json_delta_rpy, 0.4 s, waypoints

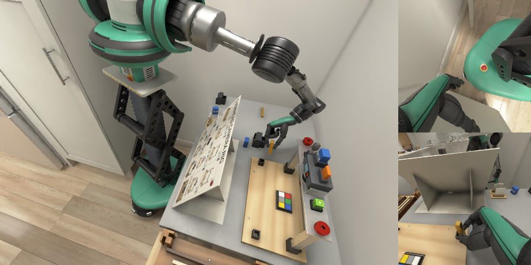R 154 -580 919, -60 -25 -76, -23 96 -14, 0, tips 15 38 124, 17 61 125, 7 45 62, -10 43 56, -22 42 51. L 70 271 516, -64 5 -76, -74 23 64, 96, tips 15 12 123, 21 -106 124, 4 -106 125, -13 -107 122, -28 -104 102. Base. Camera -420 -652 1484, 54 44 -72, 65 -76 3

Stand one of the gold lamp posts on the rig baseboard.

{"right": {"position": {"x": -28.3, "y": 12.1, "z": -9.0}, "rotation": {"roll": 5.1, "pitch": 11.0, "yaw": 8.6}, "thumb": {"thumb_x": 1.8, "thumb_y": 6.8, "thumb_z": -1.9}, "index": {"index_x": 0.2, "index_y": -6.8, "index_z": -2.0}, "middle": {"middle_x": 0.0, "middle_y": 0.0, "middle_z": -0.1}, "ring": {"ring_x": 0.0, "ring_y": 1.0, "ring_z": 0.0}, "little": {"little_x": 0.5, "little_y": -0.3, "little_z": 0.3}}, "left": {"position": {"x": -0.1, "y": -0.3, "z": 0.2}, "rotation": {"roll": -0.2, "pitch": 0.4, "yaw": 0.7}, "thumb": {"thumb_x": 0.0, "thumb_y": -0.1, "thumb_z": 0.0}, "index": {"index_x": 0.0, "index_y": 0.1, "index_z": 0.0}, "middle": {"middle_x": 0.0, "middle_y": 0.1, "middle_z": 0.0}}, "base": {"forward": 0.0, "left": 0.1, "turn_left": 0.0}}
